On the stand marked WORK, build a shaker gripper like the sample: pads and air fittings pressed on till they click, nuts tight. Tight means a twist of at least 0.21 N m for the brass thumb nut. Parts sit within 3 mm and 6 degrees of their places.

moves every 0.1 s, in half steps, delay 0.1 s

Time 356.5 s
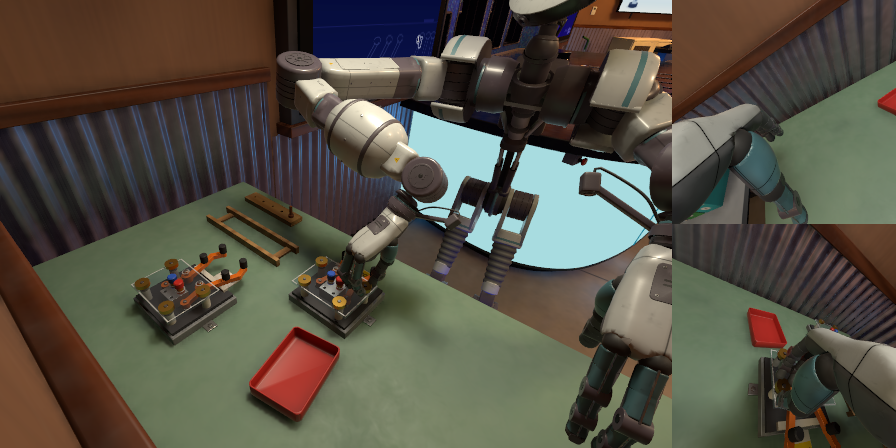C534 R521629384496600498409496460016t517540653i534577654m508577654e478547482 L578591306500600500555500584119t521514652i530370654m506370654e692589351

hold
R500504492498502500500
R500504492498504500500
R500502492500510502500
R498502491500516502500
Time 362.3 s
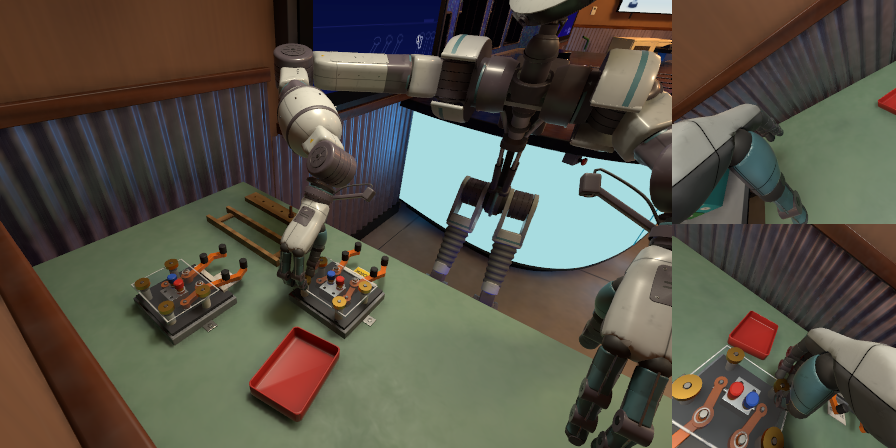C534 R487629388498600496436496424017t521539653i535577654m509576654e471547517 L578591306500600500555500584119t521514652i530370654m506370654e692588351

R503502497500544500500
R501502496502540500500e503500453
R501502496501532502500
R501502496501518502500t509533487
hold
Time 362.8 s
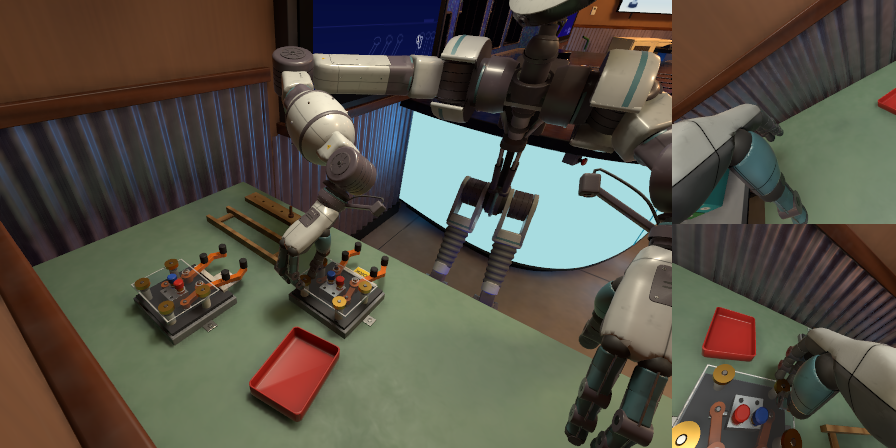C534 R487629388496600497414495450016t517539652i535576654m509576654e472547508 L578591305500600500555500584119t521514652i530370654m506370654e692589351

R500502498500502500500
hold
Rt511533487
hold
R501502496500508500500
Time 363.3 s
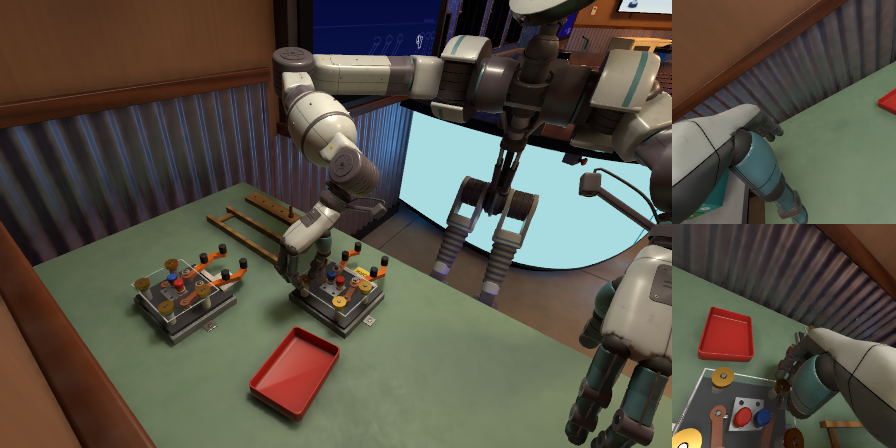C534 R487629388496600497413495451016t518539652i535576654m509576654e472547508 L578591306500600500555500584119t521514652i530370654m506370654e692589351

R501502496500516500500
R501502494500522500500
R501502494500526500500t512534487i496484494e507498463
R499502494500526500500
R499502494500520500500
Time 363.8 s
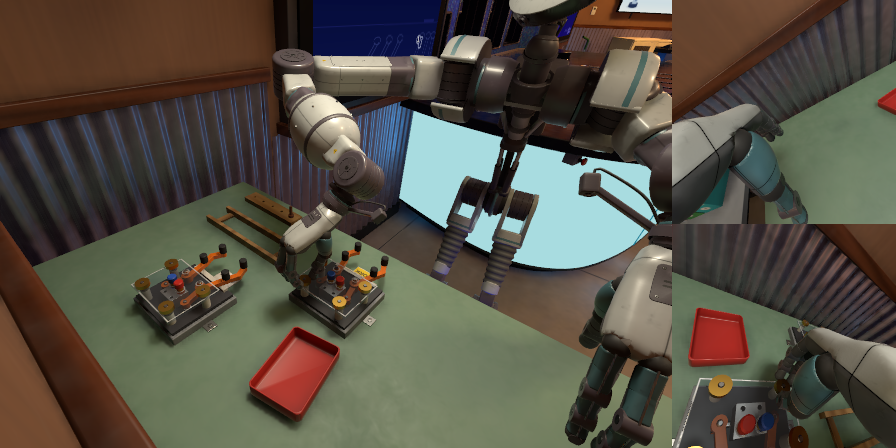C534 R487629388496600498407495464016t518539652i535576654m509576654e472548503 L578591306500600500555500584119t521514652i530370654m506370654e692588351

R499502496500512500500
hold
hold
R501502494500510500500t513534486
R499502494500518500500
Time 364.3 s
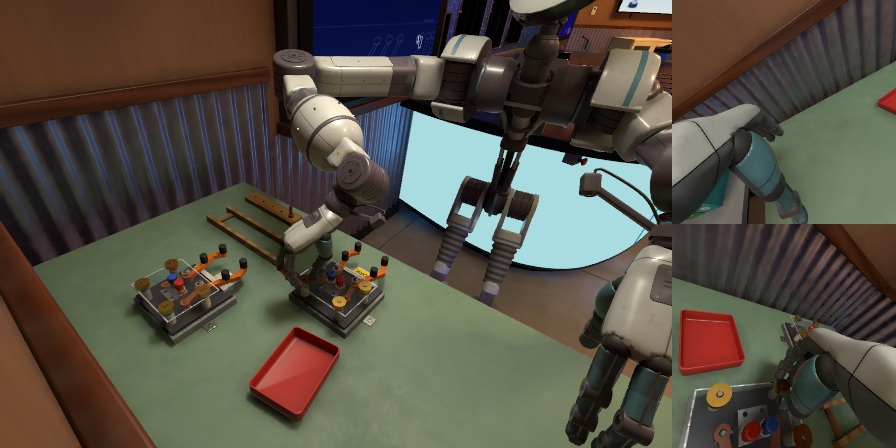C534 R487629388496600498404496473017t518539652i535576654m509576654e473548499 L578591306500600500555500584119t521514652i530370654m506370654e692588351

R499502494502522500500
R499502494500526500500t515534486i496483494m498482491
R499502494500526502500
R499502496500522502500e507500471
R499502496500514500500
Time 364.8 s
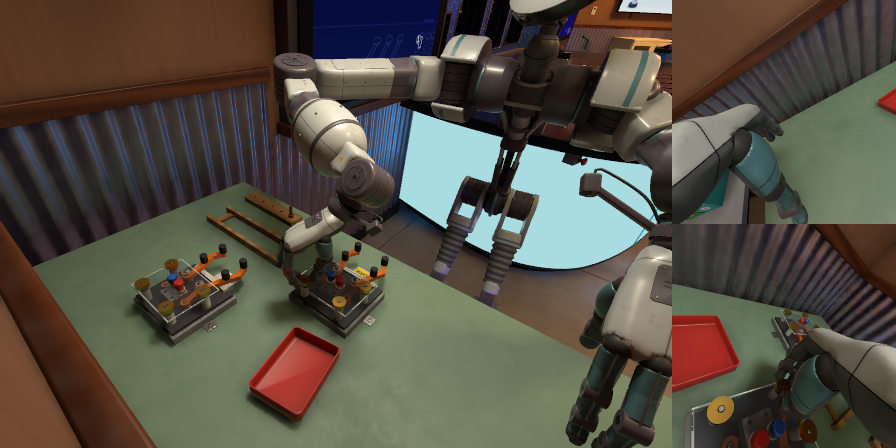C534 R487629388495600499400495493016t515539652i534575654m507576654e474549493 L578591306500600500555500584119t521514652i530370654m506370654e692588351

Rt519534487m500482492
hold
hold
Rt511518495i498491497m501491496
R499500496t499500500i500499500m500499500
Rt500499500i500501500m500501500
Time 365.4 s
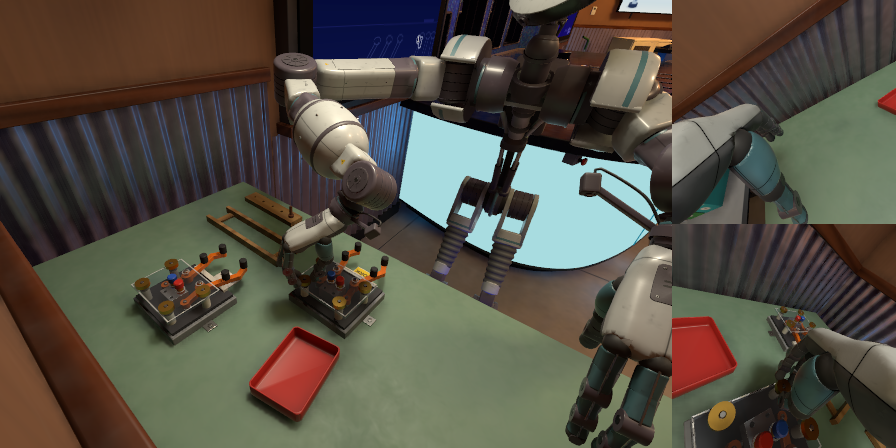C534 R487629388495600499400495496017t514538652i535575654m508577655e475549492 L578591306500600500555500584119t521514652i530370654m506370654e692588351

hold
Rt502500500i500502500
R500496498t502500500m500501500
R500482498t503495500i500505500m500505500
R500462500t506491500i499510500m501510499
R501436506t506489500i499512500m501512499e497468514
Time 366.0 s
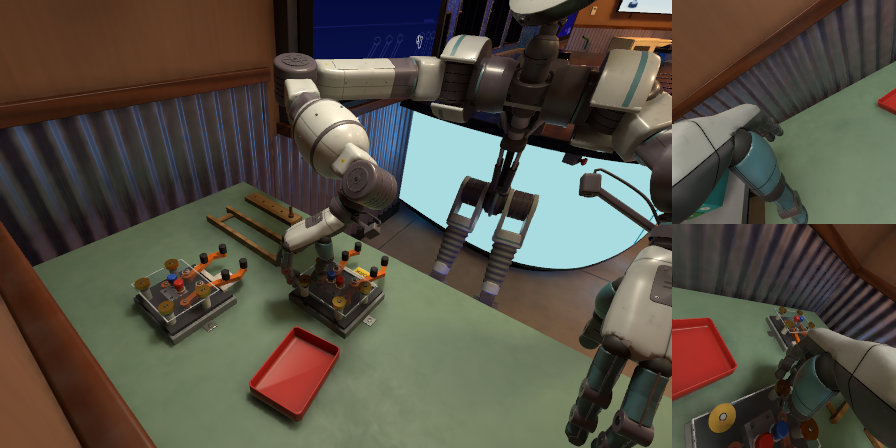C534 R487627387495600499400495497023t514536652i535579654m507580655e475548492 L578591305500600500555500584119t521514652i530370654m506370654e692588351

R504418517t505490501i499511500m501511500e498460518
R508412537t502491501i500510501m501509501e493464537
R511418558t501494501e491468553
R517430576i500503500e490474568
R517436582e494474570
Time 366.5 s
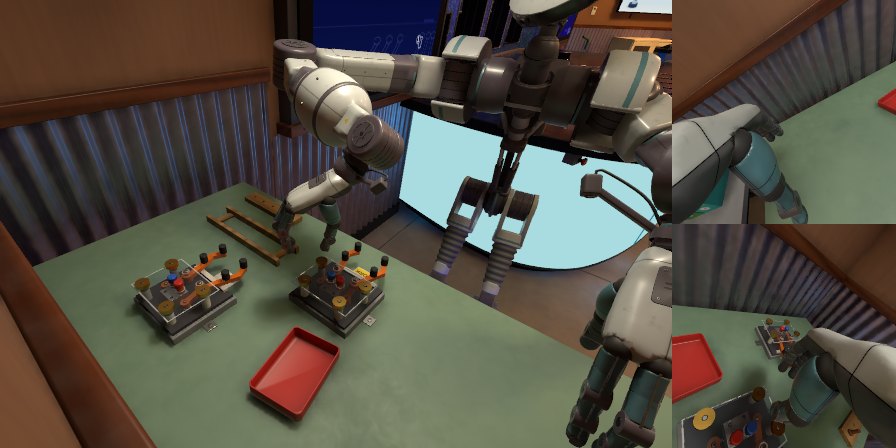C534 R489605397495600498400495497055t521520653i534596655m509596655e473538505 L578591305500600500555500584119t521514652i530370654m506370654e692589351

R514456569
R510472545
R506488520
R501498504
hold
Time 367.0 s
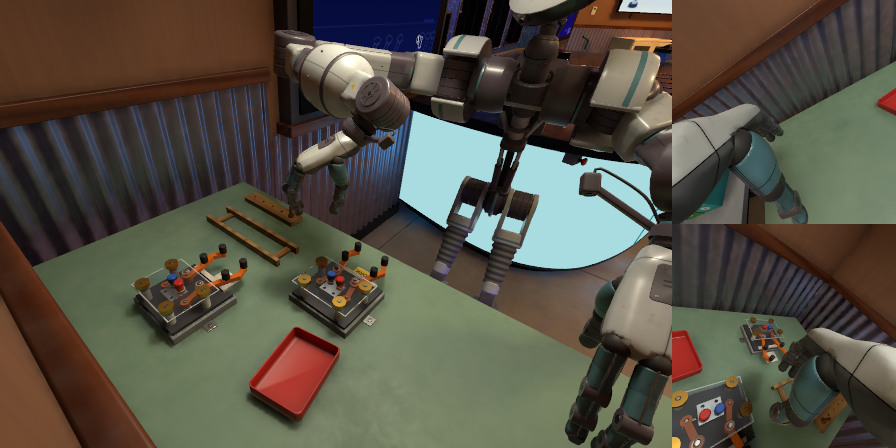C534 R492596410495600498400495497056t521519653i534596655m509596655e472536514 L578591306500600500555500584119t521514652i530370654m506370654e692589351

hold
hold
hold
hold
R500500502
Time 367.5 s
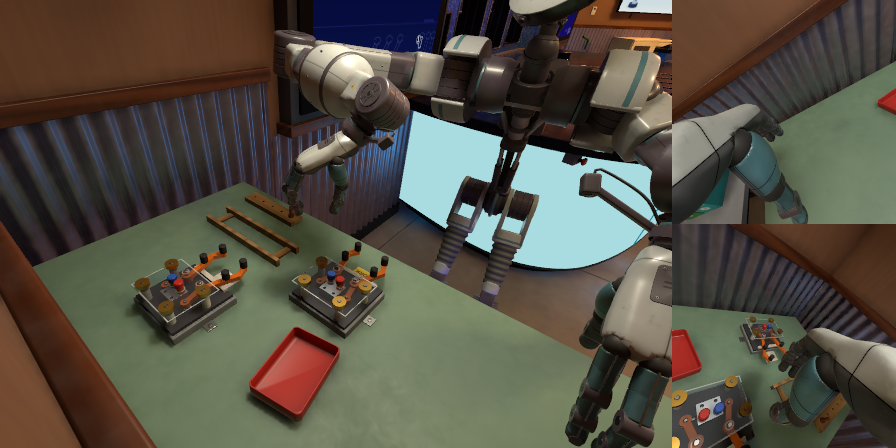C534 R492596410496600499400495497056t521519653i534596655m509596655e472536514 L578591305500600500555500584119t521514652i530370654m506370654e692588351

hold
hold
hold
hold
hold
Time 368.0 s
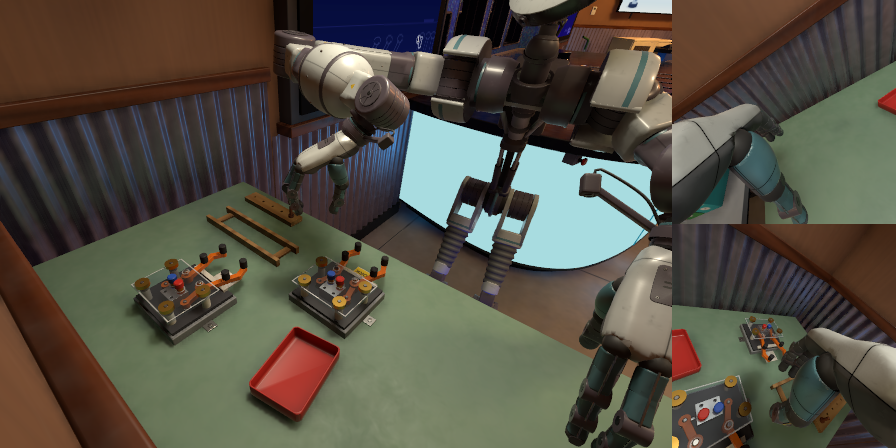C534 R492596410496600499400495497056t521519653i534596655m509596655e472536514 L578591305500600500555500584119t521514652i530370654m506370654e692589351

hold
hold
hold
hold
hold
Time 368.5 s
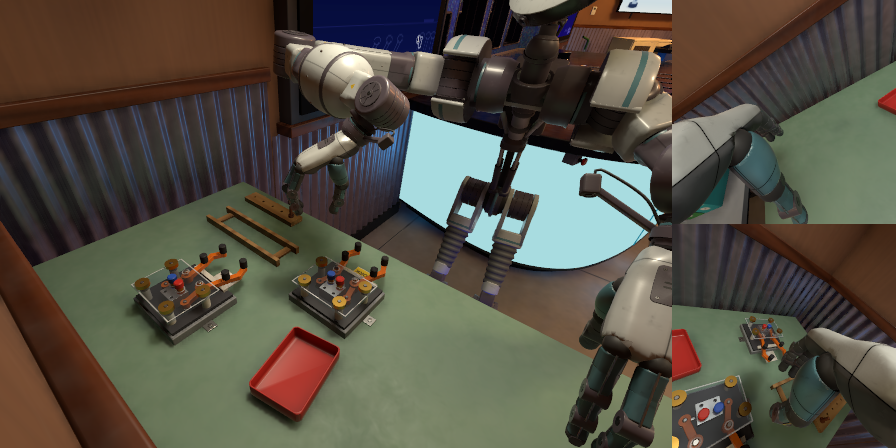C534 R492596410496600499400495497056t521519653i534596655m509596655e472536514 L578591305500600500555500584119t521514652i530370654m506370654e692589351

done
